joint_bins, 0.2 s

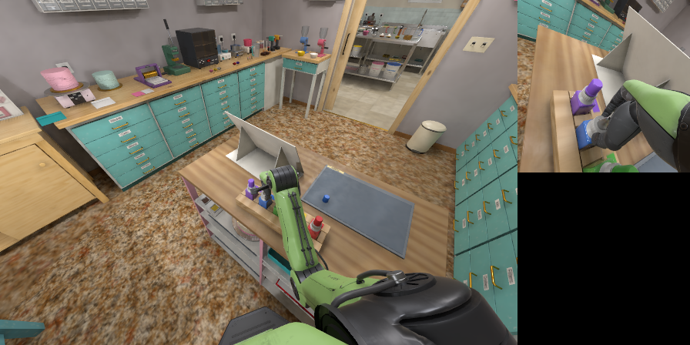R joints 16 3 119 -97 5, 520 -176 116, 0 0 -100, 100 -9 0, 18, tips 17 23 124, 15 67 126, 7 45 69, -11 41 62. Torso joints 749. Base. Head -17 46. Camera 127 -24 666, 66 -21 -72, -30 -95 0

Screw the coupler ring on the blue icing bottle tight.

128 128 128 128 128 61 126 126 128 130 130 128 128 128 128 128 128 128 128 128 128 128 128 128
